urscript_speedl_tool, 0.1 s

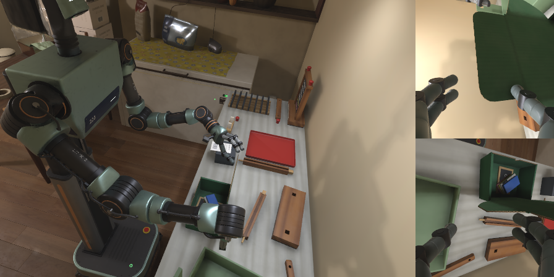R 114 755 431, 7 90 44, 13 -44 89, 80, tips 0 -49 146, 12 48 147, -12 48 147. L 166 697 721, 58 25 -77, -15 97 20, 76, tips 0 47 145, 12 -46 147, -12 -46 147. Base. Camera 1831, 5 65 76, 100 -8 0

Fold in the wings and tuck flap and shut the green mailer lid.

speedl(in_tool([-0.012, 0.063, -0.001, -0.06, 0.07, -0.62]), a=5) # right
rq_move(92) # right
set_thumb([0.000, 0.000, 0.000]) # right
set_index([0.000, 0.000, 0.000]) # right
set_middle([0.000, 0.000, 0.000]) # right
speedl(in_tool([0.000, 0.000, 0.000, 0.00, 0.00, 0.00]), a=5) # left
rq_move(100) # left
set_thumb([0.000, 0.000, 0.000]) # left
set_index([0.000, 0.000, 0.000]) # left
set_middle([0.000, 0.000, 0.000]) # left
set_base([0.000, 0.000, 0.00])
